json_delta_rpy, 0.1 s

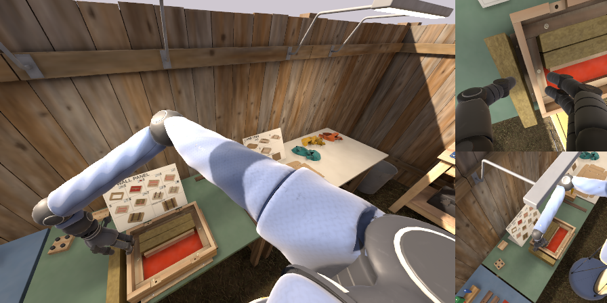R 619 259 155, -2 -12 -99, -33 -94 12, 58, tips 0 -41 176, 15 39 178, -15 39 178. Base. Camera 136 -41 935, 71 -38 -60, -47 -88 0

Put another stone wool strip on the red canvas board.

{"arm": {"position": {"x": -4.2, "y": 12.4, "z": 1.9}, "rotation": {"roll": -0.2, "pitch": 0.1, "yaw": 4.0}}}
